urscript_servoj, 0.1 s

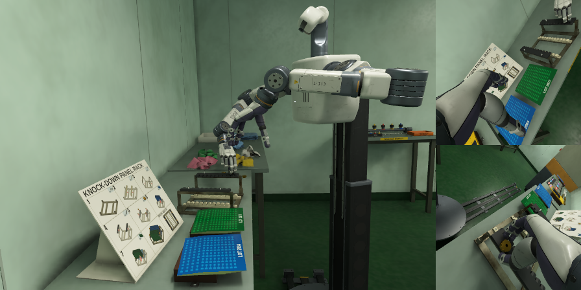R joints 55 69 -88 108 104 -43 -67, 388 -244 952, 0 -1 -100, 3 100 -1, 33, tips 15 23 125, 24 70 125, 6 71 125, -10 40 66, -22 39 59. L joints 54 77 -51 116 95 -61 -17, 476 294 1175, 0 0 -100, -64 77 0, 96, tips 15 12 123, 21 -106 124, 4 -106 125, -13 -107 122, -28 -104 102. Torso joints 872. Base. Camera 816 1234 1336, -24 -96 -16, -97 25 -5
servoj([0.9516, 1.2049, -1.5409, 1.8929, 1.8129, -0.7544, -1.1614]) # right
rq_move(168) # right
set_thumb([0.015, 0.023, 0.125]) # right
set_index([0.024, 0.070, 0.125]) # right
set_middle([0.006, 0.071, 0.125]) # right
set_ring([-0.010, 0.040, 0.066]) # right
set_little([-0.022, 0.039, 0.059]) # right
servoj([0.9504, 1.3487, -0.8832, 2.0188, 1.6663, -1.0702, -0.2908]) # left
rq_move(0) # left
set_thumb([0.015, 0.012, 0.123]) # left
set_index([0.021, -0.106, 0.124]) # left
set_middle([0.004, -0.106, 0.125]) # left
set_ring([-0.013, -0.107, 0.122]) # left
set_little([-0.028, -0.104, 0.102]) # left
set_torso([0.872])
set_base([0.000, 0.000, 0.0000])

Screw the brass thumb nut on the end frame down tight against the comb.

servoj([1.0005, 1.0742, -1.5223, 1.7585, 1.9022, -1.0957, -1.5827]) # right
set_thumb([0.015, 0.022, 0.125]) # right
set_ring([-0.010, 0.041, 0.065]) # right
set_little([-0.021, 0.039, 0.059]) # right
servoj([0.9493, 1.3495, -0.8834, 2.0178, 1.6678, -1.0687, -0.2928]) # left
set_base([0.000, 0.000, -0.0001])
